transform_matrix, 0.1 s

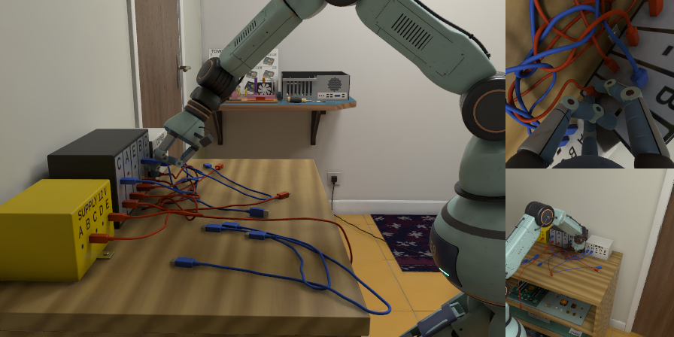R 639 -110 863, 52 28 -81, 82 9 56, 25, tips 0 28 102, 15 9 147, -13 7 148. Base. Camera 405 944 1160, 2 -96 -26, -100 -2 -1
matrix: -0.226 0.825 0.518 0.639 0.957 0.088 0.278 -0.110 0.184 0.559 -0.809 0.863; gripper: 0.025; thumb: 0.000 0.028 0.102; index: 0.015 0.009 0.147; middle: -0.013 0.007 0.148
base: 0.000 0.000 0.000

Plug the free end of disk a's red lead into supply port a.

matrix: -0.200 0.829 0.523 0.634 0.963 0.067 0.263 -0.118 0.183 0.556 -0.811 0.883; middle: -0.013 0.010 0.147
